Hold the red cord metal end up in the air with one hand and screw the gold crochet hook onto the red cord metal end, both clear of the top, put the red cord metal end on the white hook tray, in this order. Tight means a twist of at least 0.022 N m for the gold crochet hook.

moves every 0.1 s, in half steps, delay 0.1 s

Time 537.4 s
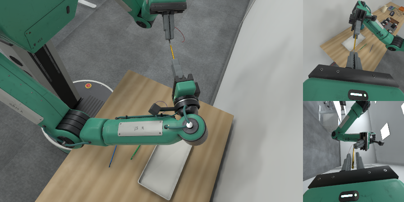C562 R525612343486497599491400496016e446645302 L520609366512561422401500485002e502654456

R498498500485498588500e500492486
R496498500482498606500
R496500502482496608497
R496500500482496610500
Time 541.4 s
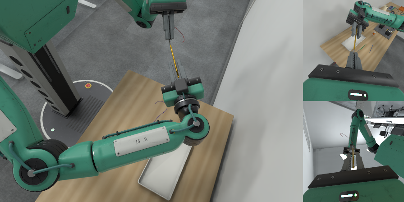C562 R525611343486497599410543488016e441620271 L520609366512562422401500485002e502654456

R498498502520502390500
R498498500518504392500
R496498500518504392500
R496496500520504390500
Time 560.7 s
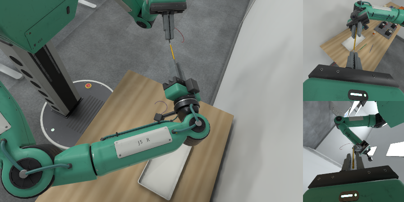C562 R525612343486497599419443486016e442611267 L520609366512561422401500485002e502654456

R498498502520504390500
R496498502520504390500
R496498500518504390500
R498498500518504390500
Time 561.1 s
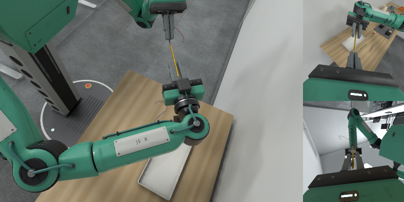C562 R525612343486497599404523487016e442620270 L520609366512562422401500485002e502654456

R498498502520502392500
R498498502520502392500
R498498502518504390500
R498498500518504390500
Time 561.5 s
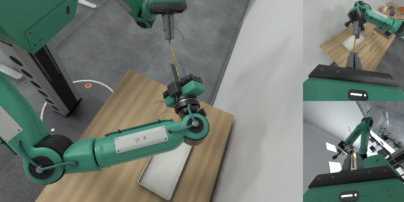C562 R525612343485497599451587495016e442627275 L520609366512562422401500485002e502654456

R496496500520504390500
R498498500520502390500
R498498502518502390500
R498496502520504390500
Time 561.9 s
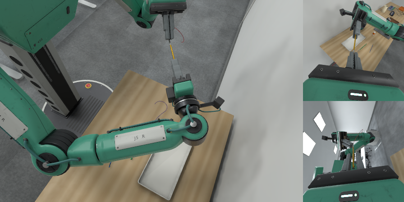C562 R525612343485497599532595507016e442633281 L520609366512562422401500485002e502654456

R496498502520504390500
R496498500518502390500
R496498500518502390500
R498498500520502392500
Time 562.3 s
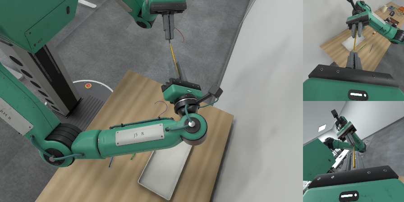C562 R525612343485497599591539514016e443638287 L520609366512562422401500485002e502654456

R498498500520502392500
R498498500518504390500
R496498502518504390500
R496498500518502390500
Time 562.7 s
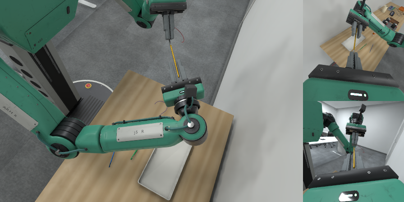C562 R525612343486497599590458512016e444642293 L520609366512561422401500485002e502654456

R498498500518502390500
R498498500518502390500
R498498502518502390500
R496498500518502398500e510506530
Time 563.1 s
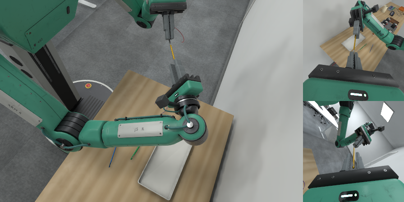C562 R525612343486497599530405502016e445645299 L520609366512561422401500485002e502654456

R496498500511502436500
hold
R498498500500500496500
hold
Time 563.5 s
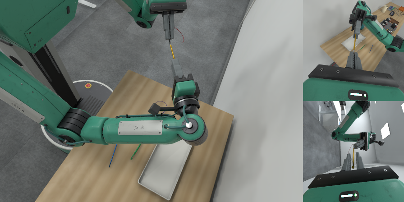C562 R524612343486497599492400496016e446646303 L520609366512561422401500485002e502654456

hold
R496498502493498544491
R496498502487498588500
R498498498482498604500
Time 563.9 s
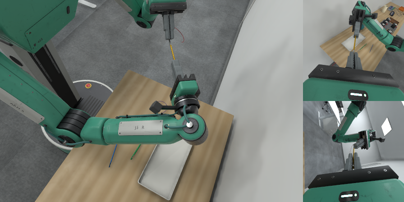C562 R524612344485497599514401499005e446646303 L520609366511562422401500485002e502654456

R498498498480496608497
R496500500480496610500
R496500500480498610500
R496500500480496610509
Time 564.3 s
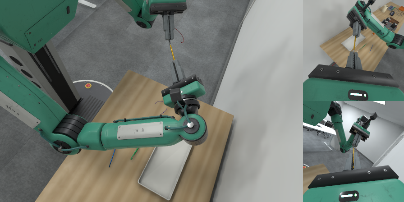C562 R525611343486496599581443510004e445643297 L520610366511562422401500485002e502654456

R496500500480496608500e500484478
R496500500480496608500
R496500500480494610500
R496500500480494610500
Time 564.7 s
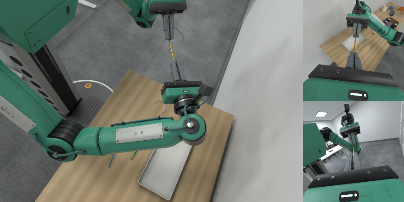C562 R525612343486497599597522514005e443641291 L520609366511562422401500485002e502654456

R496498500480496610500
R496498500482496610500
R496496500482496608500
R498498500480496608500
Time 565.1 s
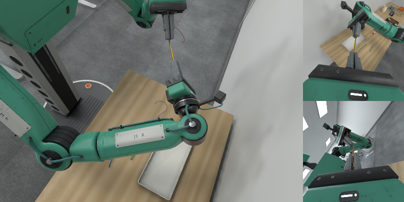C562 R525612343486496599548587510005e442636285 L520609366511561422401500485002e502654456

R498498500480496610500
R496500500480498610500
R496498500480498608500
R498498500480496608500
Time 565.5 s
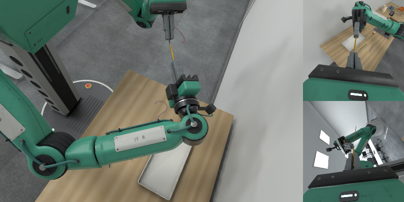C562 R525611343486496599468595499005e442631278 L520609366511561422401500486002e502654456

R498500502478494610500
R498500502478496610500
R496500500478496608500
R496500500480494608500
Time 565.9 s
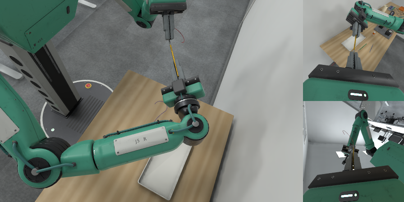C562 R525611343487496599409539489005e441624273 L520609366511562422401500485002e502654456

R496500500480494610500
R496500502480494610500
R496498500480494608500
R496498500482494608500
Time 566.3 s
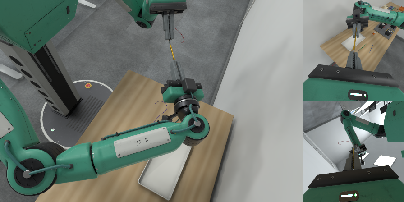C562 R525612343486497599410458486005e442616268 L520609366511562422401500485002e502654456

R496498500482496602500
R498498500489498564500
R498498500496498522500
hold
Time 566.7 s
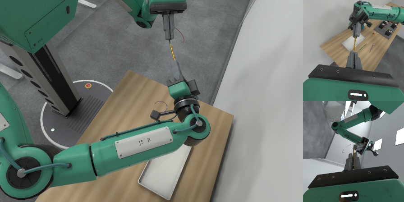C562 R525612343486497599449414490005e442608266 L520609366512561422401500485002e502654456

hold
R496498500507502456511
R496498502515504412500
R498498502518502394500
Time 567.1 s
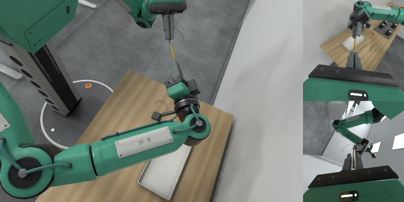C562 R525611343486497599432428488016e442609266 L520609366512561422401500485002e502654456

R498498502518502392500
R498498502520504390500
R496498500520504390500
R496496500518504390500
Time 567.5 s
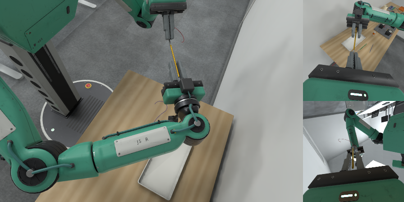C562 R525612343485497599401502485016e442618270 L520609366512562422401500485002e502654456

R498496502518504390500
R498498502520502390500
R498500500520502392500
R498498500518504392500
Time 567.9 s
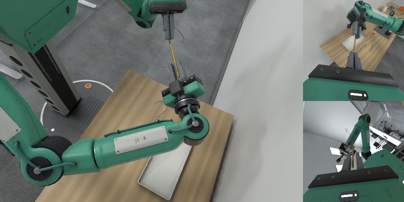C562 R525611343485497599435576492016e442626274 L520609366512562422401500485002e502654456

R498498500520504390500
R496498502520502390500
R498498502518504390500
R498496502518504390500
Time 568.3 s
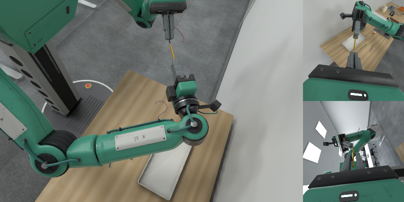C562 R525612343485497599511599505016e442632280 L520609366512562422401500485002e502654456

R496496500520502390500
R496498500520502390500
R498500500520504390500
R498498502518504390500
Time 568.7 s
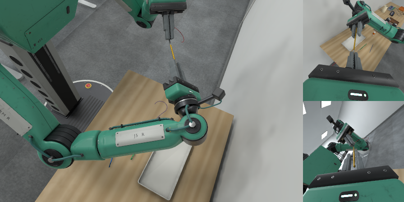C562 R525612343485497599581558514016e443637286 L520609366512561422401500485002e502654456

R498496502518504390500
R496498500518502390500
R496498500518502392500
R498498500518502392500
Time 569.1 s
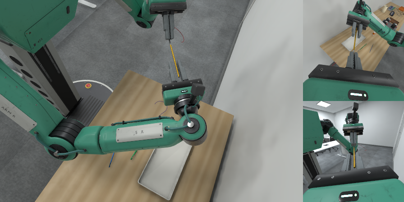C562 R525612343486497599597478513016e444641292 L520609366512561422401500485002e502654456

R498498500520502390500
R498498500520502390500
R496498500518502390500
R496498502518504390500e510508532
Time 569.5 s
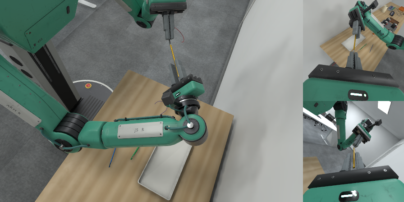C562 R525612343485497599549413504016e445644298 L520609366512561422401500485002e502654456

R496498500518504398500
R498498502511502436500
R498498500502500476500
hold
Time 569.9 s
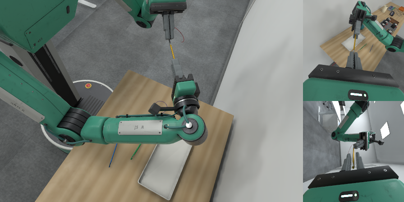C562 R524612344486497599492400495016e446646304 L520609366512561422401500485002e502654456

hold
R496498500496500530491
R498498500489498564500
R498498500485496588500e497486466
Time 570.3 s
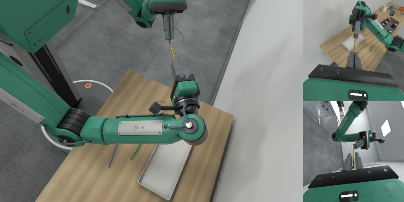C562 R524612343486497599507400498005e446646303 L520609366512561422401500485002e502654456

R498498500482498602497e493480452
R496500500482498608500
R496500500480496608500
R496500502480496608509
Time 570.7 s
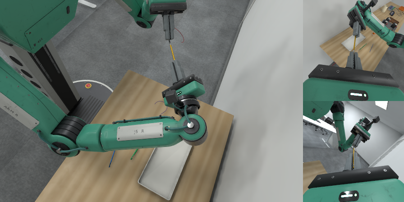C562 R525611343486496599574433508004e444643295 L520609366511562422401500485002e502654456

R496500502478496610500
R496502500478496610500
R496500500480496608500
R496498500482496610500
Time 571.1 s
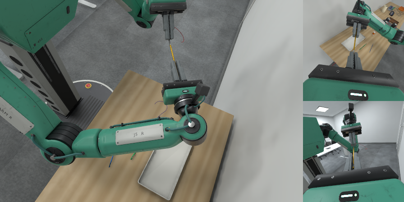C562 R525612343486497599598510514005e443639288 L520609366511561422401500485002e502654456

R496498502482494610500
R496498502482494610500
R496498502480496610500
R496498500480496608500
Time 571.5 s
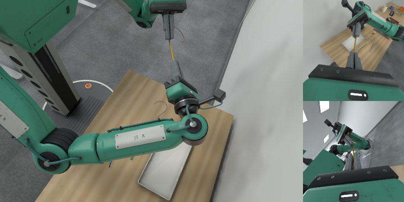C562 R525612343485497599558581511005e442634282 L520609366511561422401500485002e502654456

R496498500480496608500
R498498500480498610500
R498498502480498610500
R498500502480498608500
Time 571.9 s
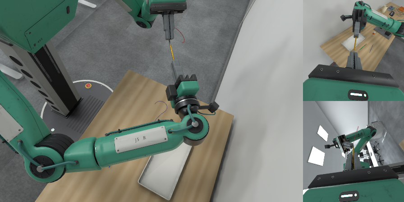C562 R525611343485496599479598501005e442628276 L520609366511561422401500485002e502654456

R498500502478496608500
R496500500478496610500
R496500500478496610507
R496500500480494608500
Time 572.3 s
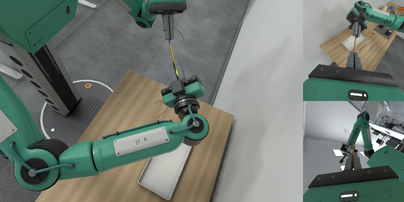C562 R525611343486496599414550490005e441621271 L520609366511562422401500485002e502654456

R496500502480494608500
R496500502478494610500
R496500500480494610500
R496498500480494608500
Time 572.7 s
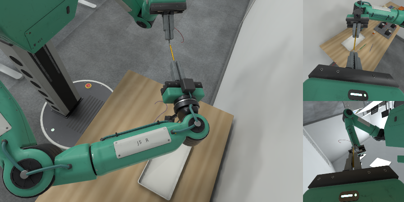C562 R525612343486497599406470486005e442613267 L520609366511562422401499486002e502654456

R496498500482494602500
R498498500489496564500
hold
hold
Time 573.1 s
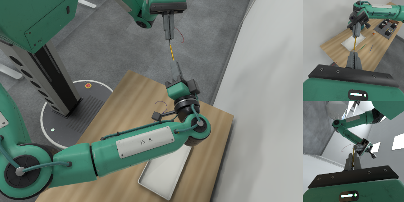C562 R525612343485497599439421488005e443606265 L520609366511561422401500485002e502654456

R496496500500502500500
hold
hold
R498498502498500508505
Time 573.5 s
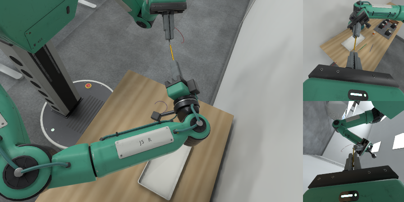C562 R525611343486497599440421489005e443605265 L520609366511561422401500486002e502654456

R500498502498498522500
R498498500493498538500
R498498500491498552500
R496498500489500562500
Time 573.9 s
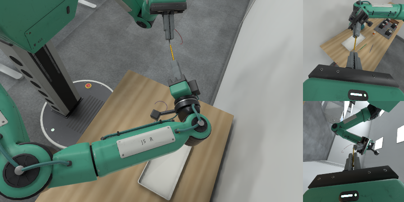C562 R525611343485497599458410491004e443604265 L520609366511561422401500485002e502654456

R498500500489498562500
R498500500491498538500
R498500502496500514500
hold
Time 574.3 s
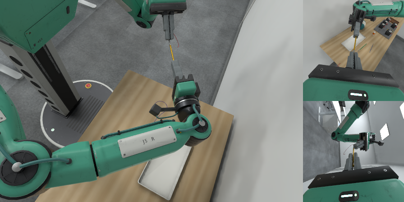C562 R525611343485497599492400495005e444599264 L520609366511562422401500485002e502654456

hold
R498498500
hold
R498500500498500498516
hold
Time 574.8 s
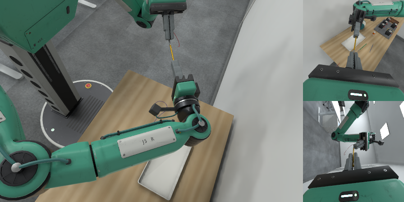C562 R525611343485497599492400495005e444599264 L520609366511562422401500485002e502654456

R498498502
hold
hold
hold
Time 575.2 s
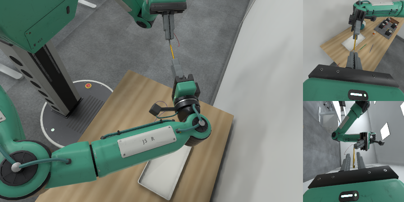C562 R525612343485497599492400496021e444599264 L520609366512561422401500485002e502654456

R502498472500500500520
R507500440
R507500414
R503500402500502500500 L498502496
